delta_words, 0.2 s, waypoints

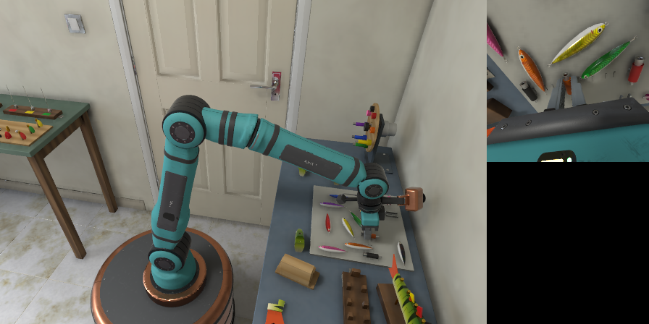R 408 850 721, 17 99 -4, 20 0 98, 13. Base. Camera 875, 0 61 79, 100 0 0

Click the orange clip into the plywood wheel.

R right 4 up 66 away 93 tipaway 0 close 13 B500500500
